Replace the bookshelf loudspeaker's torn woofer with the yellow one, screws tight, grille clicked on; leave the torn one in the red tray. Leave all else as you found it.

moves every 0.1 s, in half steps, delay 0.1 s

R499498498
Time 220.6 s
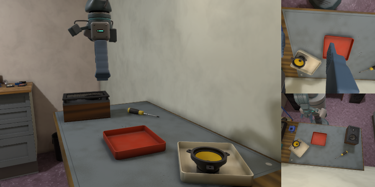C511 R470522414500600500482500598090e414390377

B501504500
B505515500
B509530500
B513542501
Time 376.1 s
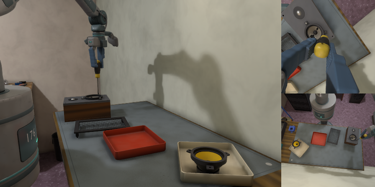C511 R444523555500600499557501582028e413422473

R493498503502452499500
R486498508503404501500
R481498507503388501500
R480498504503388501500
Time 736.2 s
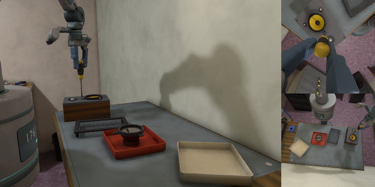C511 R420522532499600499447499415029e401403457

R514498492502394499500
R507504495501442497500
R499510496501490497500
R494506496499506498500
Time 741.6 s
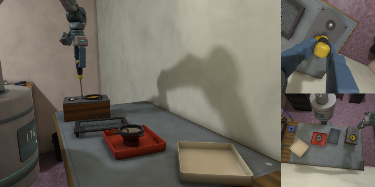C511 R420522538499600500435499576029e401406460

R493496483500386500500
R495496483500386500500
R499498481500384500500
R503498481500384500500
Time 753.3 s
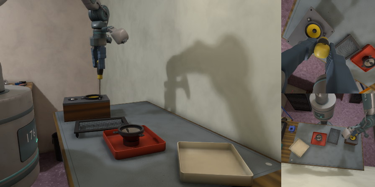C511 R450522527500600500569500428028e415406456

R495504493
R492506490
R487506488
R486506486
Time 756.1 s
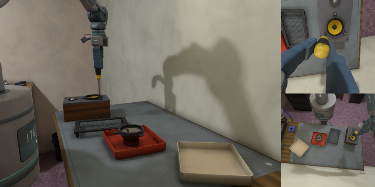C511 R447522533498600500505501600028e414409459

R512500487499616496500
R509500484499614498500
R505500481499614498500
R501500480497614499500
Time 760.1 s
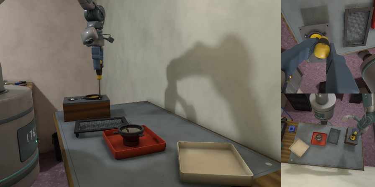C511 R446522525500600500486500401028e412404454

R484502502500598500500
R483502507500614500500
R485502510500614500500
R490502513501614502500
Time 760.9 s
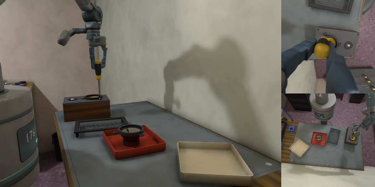C511 R442522529500600499400500501028e411406457

R506502510502614499500
R510504509501616497500
R513504506503616497500
R513504501501614497500
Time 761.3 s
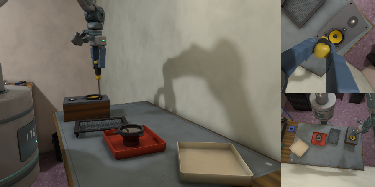C511 R444522532499600499436500577028e412408459

R514504499501614497500
R516504496500616496500
R514504492499616496500
R513504489499614496500
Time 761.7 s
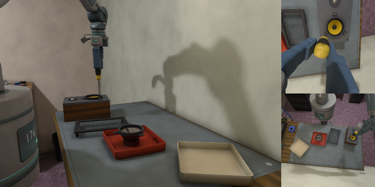C511 R447522533499600500517500598028e414409459

R511504485499614496500
R508504482499616496500
R505504481497616497500
R501504480497614499500
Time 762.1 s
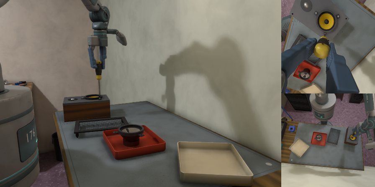C511 R450522531499600501586500550028e415408458

R499502481497606499500
R497494488497566499500
R497486497496516500500
R498486505497456499500
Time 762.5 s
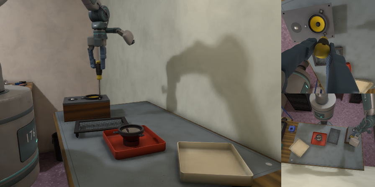C511 R450522528500600501598501482028e415406456

R496494512500408500500
R493498514502388499500
R492496512503386501500
R488496509503386501500
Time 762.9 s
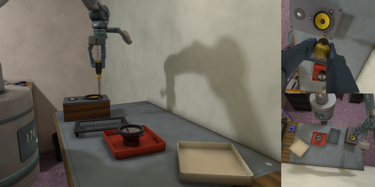C511 R450521530500600499596500527028e414408458

R487498505503386501500
R484498502503386501500
R483496500503386501500
R482496498503384501500
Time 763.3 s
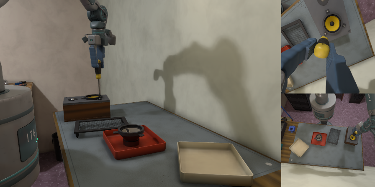C511 R447521533500600500531500595028e413408459

R483496496501384502500
R486496491500386500500
R487498488500386500500
R487498484500386500500
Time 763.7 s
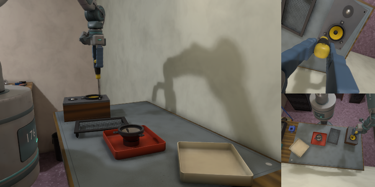C511 R444521532500600500446499584028e412407458

R491498482500386500500
R495496483500384500500
R500496483500384500500
R502496482500386500500
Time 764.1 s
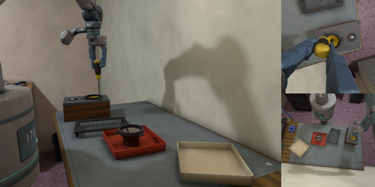C511 R442521529500600500401500512028e411405456

R504498483500386500500
R507498484500384500500
R510498487499384498500
R512498491501386497500
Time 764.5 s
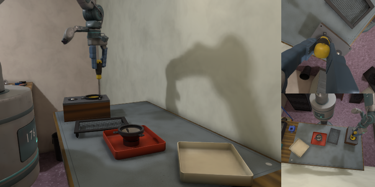C511 R444522526499600500427499431028e412404454

R512498493501394497500
R506502493499442498500
R499508496500490500500
R497506497500506500500
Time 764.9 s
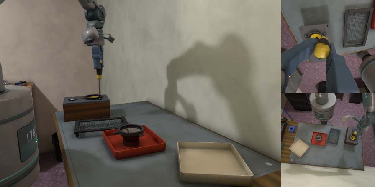C511 R446522525500600500489500401028e412404454

hold
hold
R495506498
R492508497500502500500
R488508498
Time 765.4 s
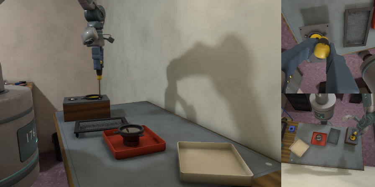C511 R446522525500600500486500401028e412404454

R487508499
R488508498
hold
hold
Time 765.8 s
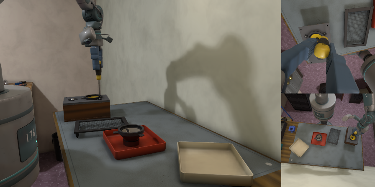C511 R445522525502600500485500401028e411404455

hold
R492506501500548504500
R489504504500596504500
R488504507501614502500
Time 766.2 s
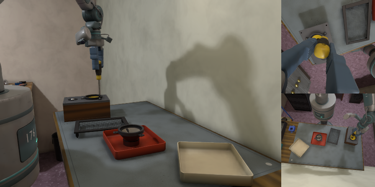C511 R444522526501600500462500408028e411404455

R488504509501614502500
R492504512503614501500
R494504513503616501500
R499504513503616501500
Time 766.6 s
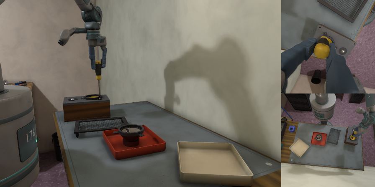C511 R442522529501600499405500469028e411405456

R501504514503614501500
R505504513502614499500
R508504510504616499500
R511504506504616499500
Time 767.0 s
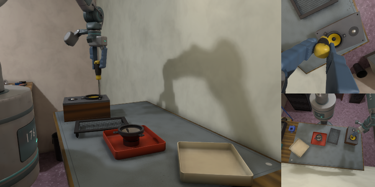C511 R443523532500600498410501543028e412408459

R512504504502616499500
R513504501501616497500
R514504499501614497500
R515504494501614497500
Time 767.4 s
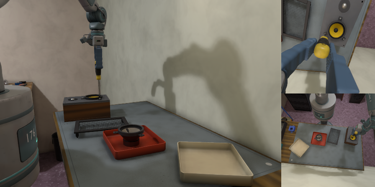C511 R446523533499600499475500597028e413409460

R513504490499616498500
R510504487499616496500
R509504486499614496500
R506504483499614498500
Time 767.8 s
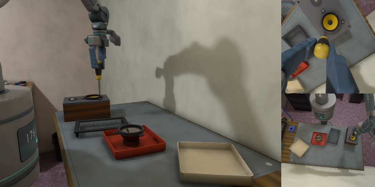C511 R449523532499600500566500575028e415409459

R503504481497616499500
R499504481497616499500
R497502482497608499500
R496494489497566499500
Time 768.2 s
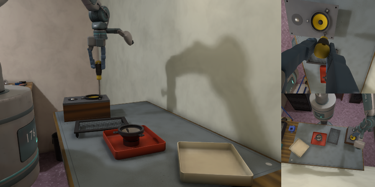C511 R450523529500600501600500499028e415407457

R497486499497516499500
R498488505497456499500
R496494510500408500500
R494498513503388501500
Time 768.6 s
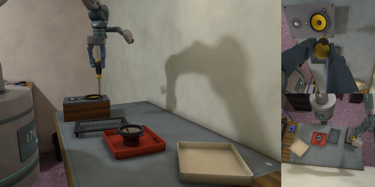C511 R450521529500600499600500505028e414407457

R494496511503386501500
R491496510503386501500
R488496509503384501500
R485498506503384501500
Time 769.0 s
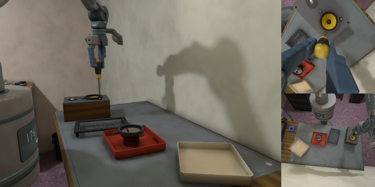C511 R449521532500600500560500580028e414408458

R484498502503386501500
R482496498503386501500
R483496494500386500500
R484496491500386500500
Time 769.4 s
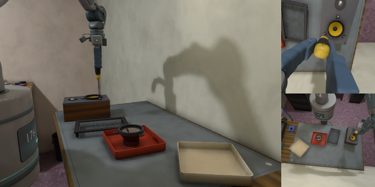C511 R446522533500600501487499599028e413408458

R487498488501384502500
R490498485501384502500
R491498484500386500500
R493496483500386500500
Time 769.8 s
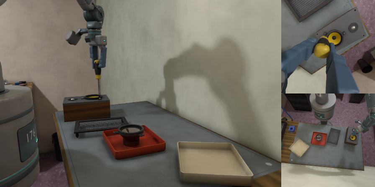C511 R443522531499600501410499544028e412406457

R496498484500384500500
R500496485500384500500
R504496483499386498500
R506498483501386497500
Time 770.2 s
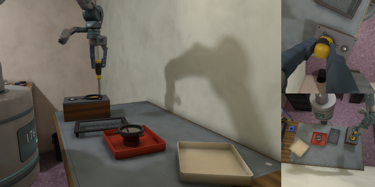C511 R443522528499600500409499458028e411405456

R507498486502384499500
R511498489500384500500
R512498491499394498500
R507504495501442497500
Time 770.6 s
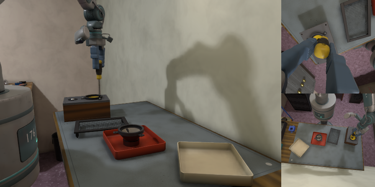C511 R445522526499600500473500404028e412404454

R499508496501492497500
R497506497
hold
hold
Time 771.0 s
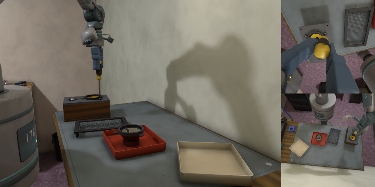C511 R446523525500600500486500401028e412404455

R492504501500550500500
R484504504500598500500
R484504509500614500500
R485504512501614502500
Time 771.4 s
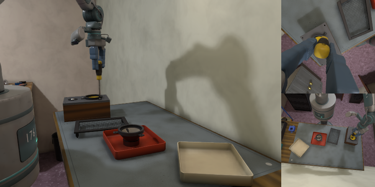C511 R444523526501600500443500418028e412405455

R490504513501616502500
R493504514503616501500
R497504514503616501500
R501504513503616501500
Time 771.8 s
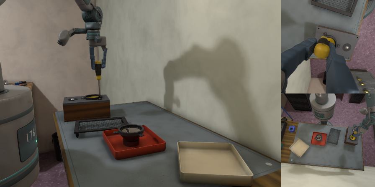C511 R442523530501600498400500490028e411406457

R504504511504614500500
R508504510504614499500
R510504509502616499500
R513504506502616499500
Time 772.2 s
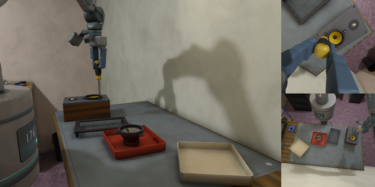C511 R444523532499600499421500561028e412408459

R513504501501616497500
R514504497501616497500
R513504495501616497500
R513504490501616497500
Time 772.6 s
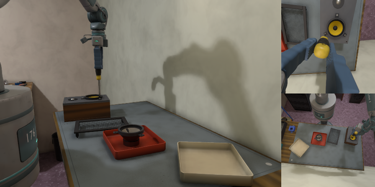C511 R447523533498600500507500600028e414409460

R510504487499614496500
R509504486499614496500
R506504483497616499500
R503504481497616499500
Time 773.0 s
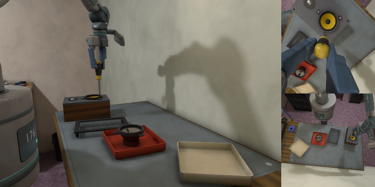C511 R450523531499600501580500560028e415408459

R499504481497616499500
R495504483497608499500
R496496489497568499500
R496488500497516499500
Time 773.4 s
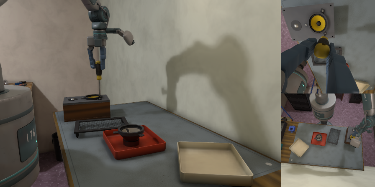C511 R450523528500600501599501490028e415407456

R496486506498454501500
R497492510500408500500
R496498510503388501500
R494498511503386501500
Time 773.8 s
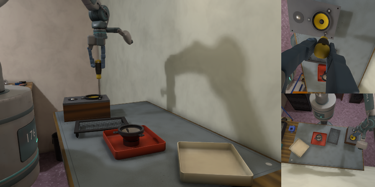C511 R450522530500600499596500527028e415407457

R491496510504386500500
R488496507504386500500
R484496504503386501500
R484496502503386501500
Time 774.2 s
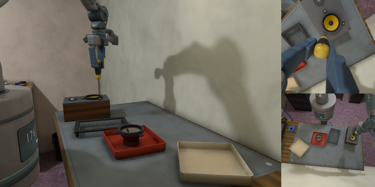C511 R448522532500600500541500591028e414408458

R485498500503384501500
R483498496500384500500
R484496493500386500500
R486496491500386500500
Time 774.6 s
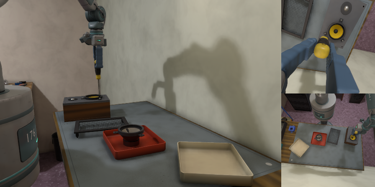C511 R445522533499600500466499594028e413408458

R488498485501386502500
R491498484501384502500
R495496483500384500500
R497498482502386499500
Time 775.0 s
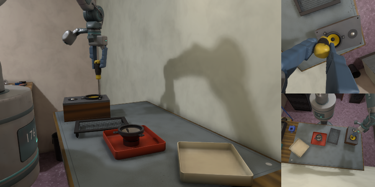C511 R443522530499600500403499523028e412406457

R500498483502386499500
R502496484500384500500
R505498485499384498500
R507498486500386500500
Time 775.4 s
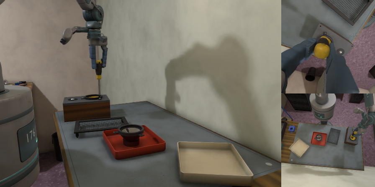C511 R443522527499600500420499439028e411405455

R511496489502386499500
R512498493502394499500
R505504496501440497500
R499510496499490498500
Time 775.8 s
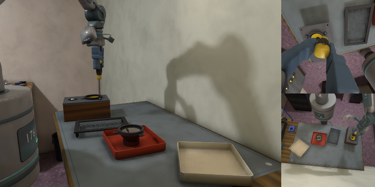C511 R446522526498600500488500401028e413405455

R497510497499508498500
hold
hold
R499502496
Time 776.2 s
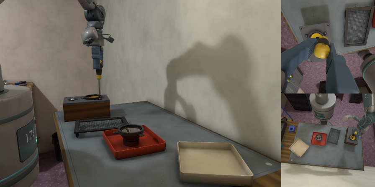C511 R446522526499600500486500401028e413405455

R499496496
R499494496
R499494496
hold
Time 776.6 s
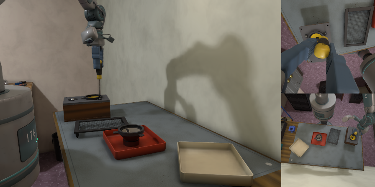C511 R446522526499600500486499401028e412405455

R499496496502500499500
hold
hold
R499498498500498500500
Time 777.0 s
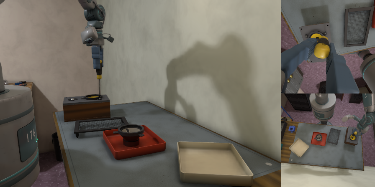C511 R446522526500600500486500401028e412404454

R499500498
R499502496
R499504496
R499504496
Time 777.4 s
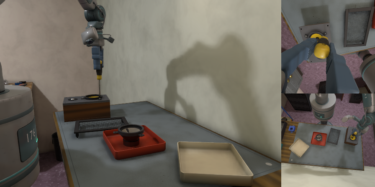C511 R446523525499600500487500401028e412404454

R497506499
hold
hold
R492504501500548500500
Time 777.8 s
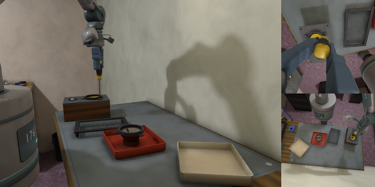C511 R446523525500600500487500401028e413405455

R484504504500598500500
R481504507500614500500
R485504510501614502500
R490504513501614502500
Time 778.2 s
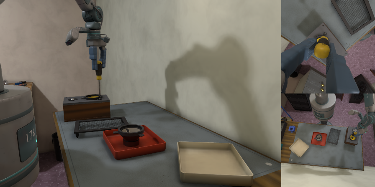C511 R443523527501600499427500432028e411405456

R493504514503614501500
R496504512503614501500
R501504513503616501500
R505504513503616501500
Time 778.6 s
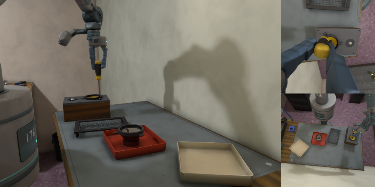C511 R443523530500600499400500500028e411406458

R506504510502614499500
R509504507504614499500
R513504506504614499500
R514504503501614497500
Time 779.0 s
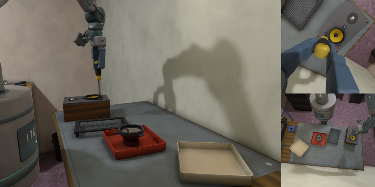C511 R445523533499600499444500583028e412408459

R515504500501616497500
R513504495501616497500
R513504490501614497500
R511504489499614496500
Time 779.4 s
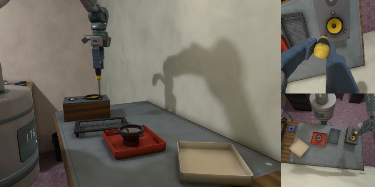C511 R448523533498600500528501596028e414409460

R509504486499614496500
R506504483499614498500
R503504481499616498500
R499504481497616499500
